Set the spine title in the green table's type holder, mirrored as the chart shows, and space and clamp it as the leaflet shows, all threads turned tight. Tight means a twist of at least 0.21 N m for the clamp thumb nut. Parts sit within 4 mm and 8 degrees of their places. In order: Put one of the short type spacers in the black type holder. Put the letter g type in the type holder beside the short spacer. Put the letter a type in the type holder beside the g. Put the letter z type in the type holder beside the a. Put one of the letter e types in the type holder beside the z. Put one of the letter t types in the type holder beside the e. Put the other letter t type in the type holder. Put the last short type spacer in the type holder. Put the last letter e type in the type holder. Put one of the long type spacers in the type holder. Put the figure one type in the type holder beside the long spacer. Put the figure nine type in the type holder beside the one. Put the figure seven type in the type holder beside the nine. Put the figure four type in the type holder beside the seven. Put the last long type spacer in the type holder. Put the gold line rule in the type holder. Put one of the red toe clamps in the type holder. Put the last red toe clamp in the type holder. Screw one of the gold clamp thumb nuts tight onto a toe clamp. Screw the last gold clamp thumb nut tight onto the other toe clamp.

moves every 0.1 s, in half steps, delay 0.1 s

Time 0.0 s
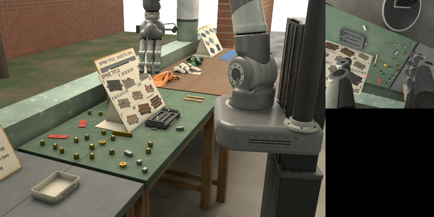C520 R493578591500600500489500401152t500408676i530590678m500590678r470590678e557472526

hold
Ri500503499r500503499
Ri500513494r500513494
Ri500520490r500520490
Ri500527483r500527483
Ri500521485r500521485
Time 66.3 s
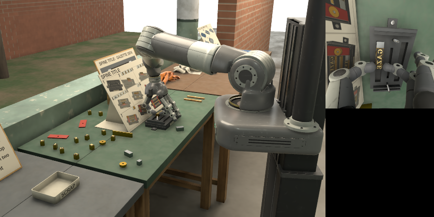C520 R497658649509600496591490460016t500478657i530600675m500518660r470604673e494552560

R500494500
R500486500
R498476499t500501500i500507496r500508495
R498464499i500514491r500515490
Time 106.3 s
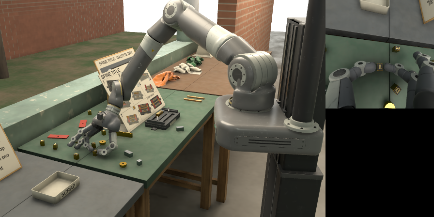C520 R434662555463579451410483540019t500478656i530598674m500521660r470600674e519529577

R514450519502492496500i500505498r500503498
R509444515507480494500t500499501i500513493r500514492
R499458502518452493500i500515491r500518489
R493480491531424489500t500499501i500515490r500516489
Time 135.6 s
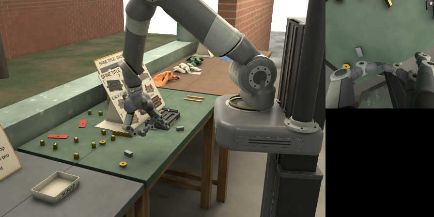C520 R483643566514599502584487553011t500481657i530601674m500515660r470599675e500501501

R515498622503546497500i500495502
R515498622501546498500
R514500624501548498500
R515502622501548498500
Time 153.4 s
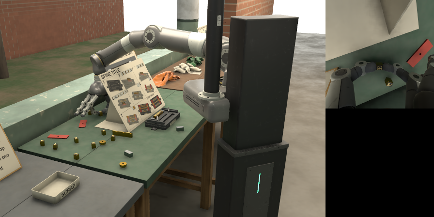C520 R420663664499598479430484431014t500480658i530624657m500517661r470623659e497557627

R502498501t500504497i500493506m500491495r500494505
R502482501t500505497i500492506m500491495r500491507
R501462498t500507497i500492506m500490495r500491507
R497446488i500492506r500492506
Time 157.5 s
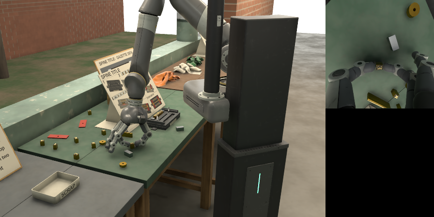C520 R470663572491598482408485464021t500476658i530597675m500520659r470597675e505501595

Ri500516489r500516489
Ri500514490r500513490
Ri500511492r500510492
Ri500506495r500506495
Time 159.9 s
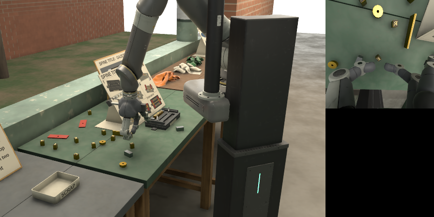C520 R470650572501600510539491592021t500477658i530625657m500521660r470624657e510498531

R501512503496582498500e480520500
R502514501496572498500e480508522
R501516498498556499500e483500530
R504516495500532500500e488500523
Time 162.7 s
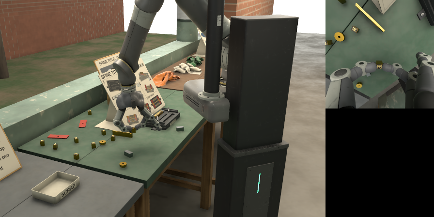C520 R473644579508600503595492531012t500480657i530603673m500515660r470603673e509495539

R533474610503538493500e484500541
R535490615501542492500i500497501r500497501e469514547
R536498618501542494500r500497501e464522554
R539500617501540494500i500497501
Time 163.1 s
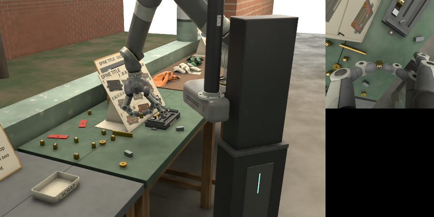C520 R481639602513599500599487501012t500480657i530598675m500515660r470596675e508493549

R537502616501540494500i500497501
R535504611501540494500
R533510601501536494500
R525518578500526496500
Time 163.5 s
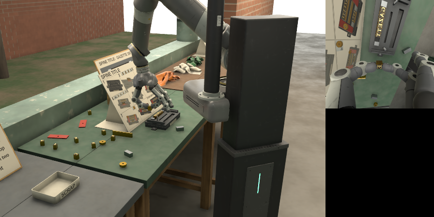C520 R489640628517598495594482471012t500480657i530595676m500515660r470594676e499500563

R516524553499518497500
R510524528500510500500
R503522512502504501500
R503518503
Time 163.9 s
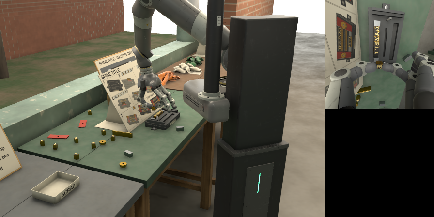C520 R492645638518598492590480460012t500480657i530595676m500515660r470594676e494507574

R501514503
hold
hold
hold
hold
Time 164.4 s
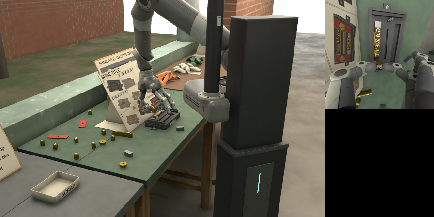C520 R492647638518598493589480460012t500480657i530595676m500515660r470594676e492509575

hold
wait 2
R500514500
R500526500501498498500
R500522500
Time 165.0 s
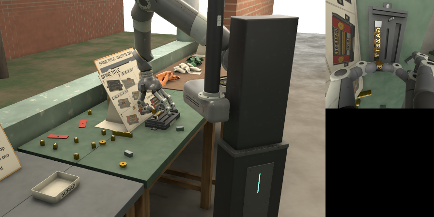C520 R492649638519598493589480460012t500480657i530595676m500515660r470594676e492510575

R498512499500498500500
R500508500
R502508501
R501506503
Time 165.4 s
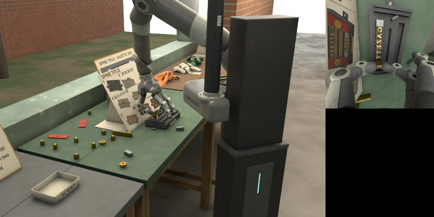C520 R492652638519598493590480461012t500480657i530595676m500515660r470594676e490513576

R501504503
R501506503
R502508501
R499510497
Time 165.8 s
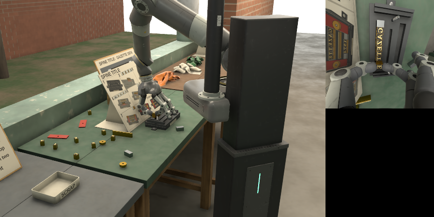C520 R492654639519598493590480461012t500480657i530595676m500515660r470594676e490514577

R497510497
R496508498
R497506501501500503500
R500510500505500513500
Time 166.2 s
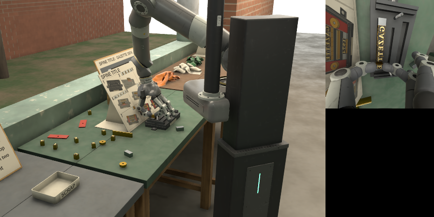C520 R492656638519598493590480461012t500480657i530595676m500515660r470594676e489515577

R505512498508500521500
R505506498506500516500
hold
hold
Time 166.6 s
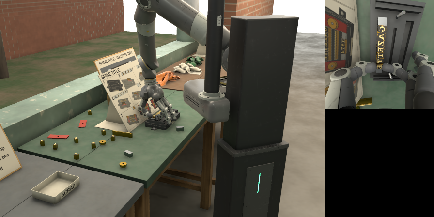C520 R492658638508600497591491460012t500480657i530595676m500515659r470594676e492511580

hold
Rt500504498m500493497
R502500501t500501499m500497499
Rt500499500m500501500
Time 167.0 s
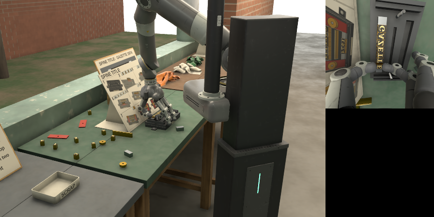C520 R492658638508600497591491461012t500480657i530595676m500515660r470594676e493510580

Rt500498500m500502500
hold
hold
Ri500502499m500501500r500502499
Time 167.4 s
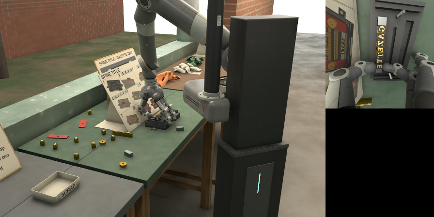C520 R492658638508600497591491461016t500478658i530595676m500518660r470594676e493511580

R500498500
R500494500
R500482500i500506497r500506497
R503468499502502501500i500517491m500502499r500517491
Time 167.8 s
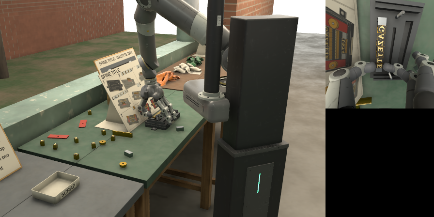C520 R492657638508600497591491461017t500478657i530597675m500518660r470596675e493510580

R512450492500510500500i500520488m500502500r500520488
R529444482500524500500i500517488r500515490
R558460466500546500500i500512491r500512491
R585482449499566502500i500508494r500508494
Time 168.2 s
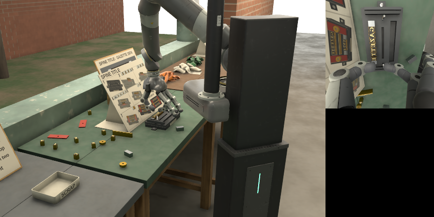C520 R497646635507600497585492448019t500478657i530618663m500520660r470616663e498503575

R594496443499576502500i500504496r500506495
R594506444498574499500r500503497
R580520452498562499500i500502498r500502498
R560534463498546499500
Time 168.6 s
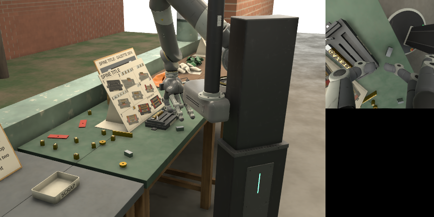C520 R517646623503600493545493411019t500478657i530620661m500520660r470623657e503497572

R534540476498528499500
R512536488500514500500
R501528494
R498518495
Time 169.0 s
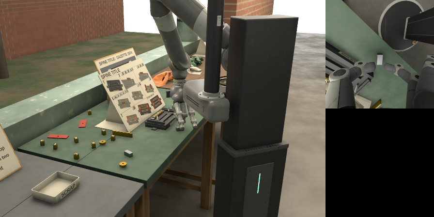C520 R523655618502600493527493404019t500478657i530623659m500520660r470624657e500501577

R496508498
R500502500
hold
R500500500
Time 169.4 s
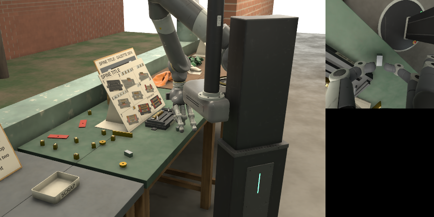C520 R523656618502600493527493404019t500478657i530623659m500520660r470624657e498503578

hold
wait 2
R503512499500502500500
R503524499i500502498m500499500
R501528498t500502500i500501499m500496499r500498502
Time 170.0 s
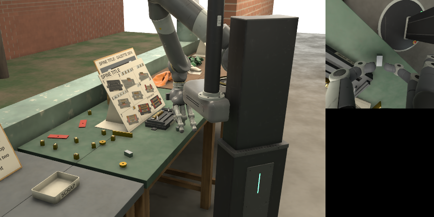C520 R523657618502600493527493404019t500478657i530623659m500520660r470624657e497504578

R501524498t500503501i500502498m500497500r500501500
R501516498t500504500m500495500
Rt500501500m500495500
R500502500m500498499r500499501
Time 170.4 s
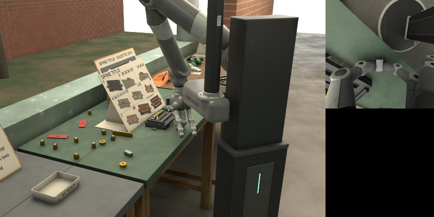C520 R523663618502600493526492404014t500480658i530622660m500517660r470625657e494508581

Rt500503498i500499500m500495497r500496503
Rt500505497i500496504m500491495r500493506
Rt500506497i500493505m500491495r500493506
R500498500i500493505m500490496r500492506
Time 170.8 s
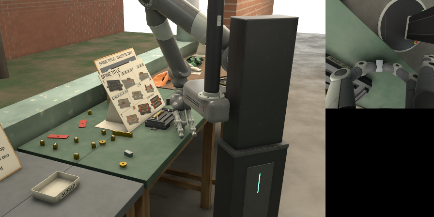C520 R523663618502600493526492404012t500480657i530618663m500516659r470621660e494509581

R500484500t500506498i500492506r500492506
R502466501i500492505r500492506
R501448503i500493504m500490495r500492505
R499436508500494500500i500497502r500492505
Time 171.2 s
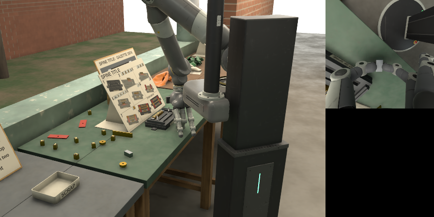C520 R523659618502600493526493404011t500481657i530609670m500515660r470612667e497505579

R493434532503476499500t500506497i500494503r500493504
R485440559506454501500i500495503r500493504
R478462586507436503500
R477486603508424506500i500497501r500496502
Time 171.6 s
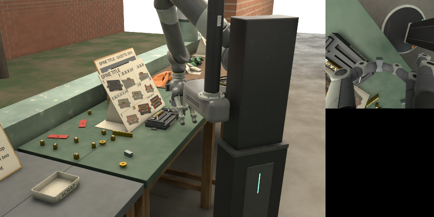C520 R521645625502600496544495410011t500481657i530602673m500515660r470603673e506494575

R478502602508424508500
R479508589506434507500i500498501r500498501
R486518562504454506500i500496501r500498501
R491526535503472503500
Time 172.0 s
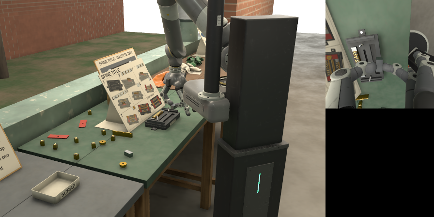C520 R516644646498600500585502447011t500481657i530599675m500515660r470599675e510494590

R495526517503486503500
R498520506
R501516503502500501500
R500512500
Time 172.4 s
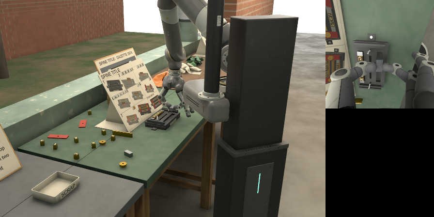C520 R515650651496600501591504460011t500481657i530595676m500515660r470597676e510497598

R500506500
hold
hold
hold
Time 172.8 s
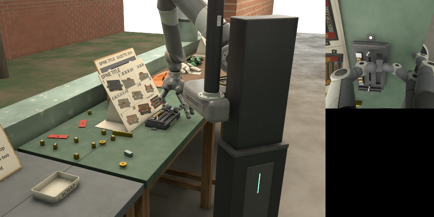C520 R515652652496600502591504460011t500481657i530595676m500515660r470597676e510498599

hold
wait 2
R498508499
R498518499500502500500
R500520500
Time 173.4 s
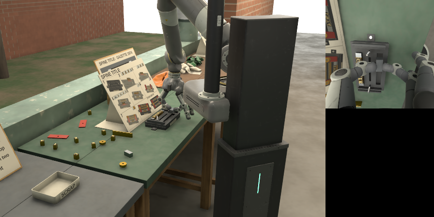C520 R515653651496600502591504460011t500481657i530595676m500515660r470597676e509499600

R502516501
R503510499
R503506497499500497500
R500506500496500489500
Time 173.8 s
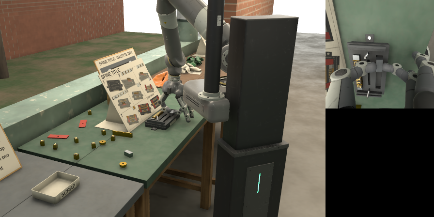C520 R515656651496600502591504459011t500481657i530595676m500515660r470597676e508501602

R497508503493500482500
R498506506494500484500
R501502507497500492500
R504500506
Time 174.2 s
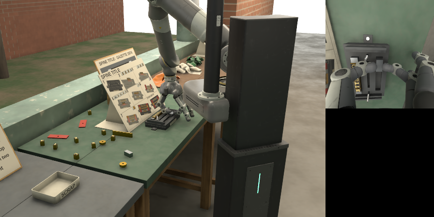C520 R515658652507600497591493459011t500481657i530595676m500516660r470597676e500508598

hold
hold
hold
Rt500503499m500494497
Rt500501500m500499500
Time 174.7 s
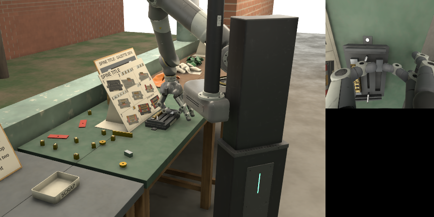C520 R515658652507600497591492459011t500481657i530595676m500516660r470597676e500508598

Rt500498500m500501500
Rt500497500m500502500
hold
Ri500502499m500502500r500502499
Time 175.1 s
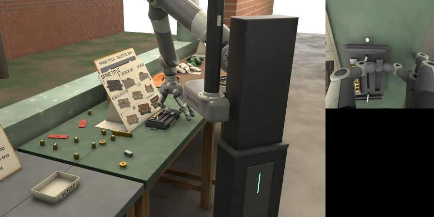C520 R515658652507600497591493459014t500480657i530595676m500517660r470597676e500508598

hold
Rt500498500
Rt500497500
R497500501
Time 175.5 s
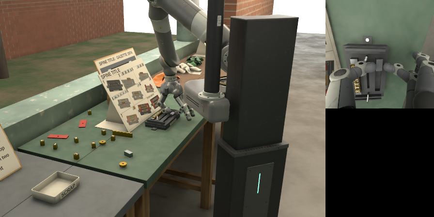C520 R515658652507600497591493459016t500479657i530596675m500519661r470599675e500508598

R497490501t500497501
R497474501
R492460488499488497500i500502499r500502499
R479452467498466499500t500501501i500515492r500513492
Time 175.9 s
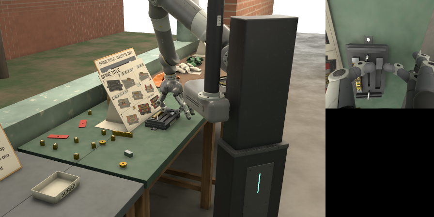C520 R515655653507600497591493459019t500477657i530596675m500519661r470599675e501506597

R462452442500440500500i500519489r500516490
R446458422501418498500i500515490r500516489
R437464410499406497500i500512492r500513490
R436466407498402499500i500508494r500510492
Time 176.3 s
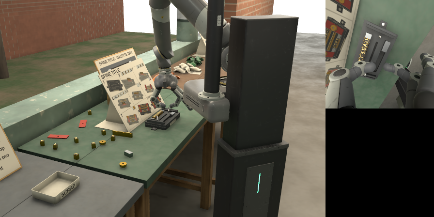C520 R507645641508600501600492501018t500478658i530613665m500519661r470614665e507495583

R437466410500402500500i500507495
R437464408500404500500i500504496
R437464408498404499500t500499500m500501500r500501499
R437466410498402499500i500502499
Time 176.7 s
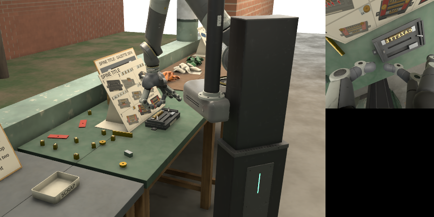C520 R493637620506600507571491570018t500478658i530623658m500519661r470624658e516485569

R439472409498404499500
R443478406498404499500
R448488404500404500500
R456502400499404502500
